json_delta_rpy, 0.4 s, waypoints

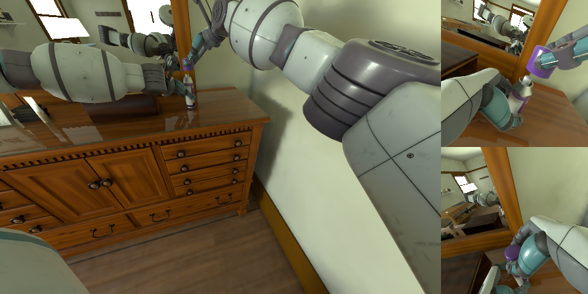R 823 516 1140, -31 64 -71, 90 43 -1, 39, tips 21 27 153, 29 86 155, 5 86 154. L 814 529 992, 71 -30 -64, -40 -92 -1, 40, tips 21 -27 153, 29 -87 155, 5 -88 155. Camera 248 42 1255, 68 37 -63, 48 -88 0

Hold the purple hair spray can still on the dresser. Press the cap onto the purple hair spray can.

{"right": {"position": {"x": 4.4, "y": 9.5, "z": -17.7}, "rotation": {"roll": 0.3, "pitch": -0.4, "yaw": -0.4}, "grip": 0.21, "thumb": {"thumb_x": 3.3, "thumb_y": 29.3, "thumb_z": -7.8}, "index": {"index_x": -0.3, "index_y": -19.9, "index_z": -5.3}, "middle": {"middle_x": 0.4, "middle_y": -9.6, "middle_z": -2.9}}, "left": {"position": {"x": 0.3, "y": -0.4, "z": -0.3}, "rotation": {"roll": 0.0, "pitch": 0.0, "yaw": -0.1}, "grip": 0.21, "thumb": {"thumb_x": 2.2, "thumb_y": -29.3, "thumb_z": -7.8}, "index": {"index_x": -0.3, "index_y": 19.5, "index_z": -5.1}, "middle": {"middle_x": 0.5, "middle_y": 11.2, "middle_z": -3.1}}}
